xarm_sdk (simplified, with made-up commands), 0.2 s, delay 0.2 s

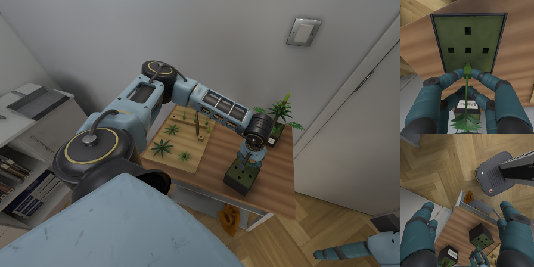R 338 -138 249, 0 0 -100, -87 50 0, 112, tips 19 -66 131, 19 66 131, -19 66 131, -19 -66 131. L 460 165 107, 23 0 -97, -18 98 -4, 6, tips 19 11 129, 19 -10 130, -19 -5 131, -19 5 131. Base. Head 49 50. Camera 103 58 637, 43 49 -76, 75 -66 0
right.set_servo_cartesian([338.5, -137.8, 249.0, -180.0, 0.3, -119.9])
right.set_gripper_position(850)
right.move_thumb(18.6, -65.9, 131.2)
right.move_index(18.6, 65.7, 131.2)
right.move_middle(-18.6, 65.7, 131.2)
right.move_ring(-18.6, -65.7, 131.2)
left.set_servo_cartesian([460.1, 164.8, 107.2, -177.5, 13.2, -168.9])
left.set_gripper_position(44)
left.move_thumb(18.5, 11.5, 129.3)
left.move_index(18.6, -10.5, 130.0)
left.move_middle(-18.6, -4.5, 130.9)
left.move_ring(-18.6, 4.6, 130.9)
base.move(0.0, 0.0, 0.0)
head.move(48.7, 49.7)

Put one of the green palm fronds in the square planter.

right.set_servo_cartesian([338.7, -137.7, 249.0, -180.0, 0.2, -119.9])
left.set_servo_cartesian([460.4, 165.4, 81.6, -177.6, 13.3, -168.9])
left.set_gripper_position(0)
left.move_thumb(18.6, -12.8, 115.4)
left.move_index(18.6, 30.2, 97.2)
left.move_middle(-18.6, 35.1, 95.8)
left.move_ring(-18.6, -35.0, 95.7)
base.move(0.0, 0.2, 0.0)
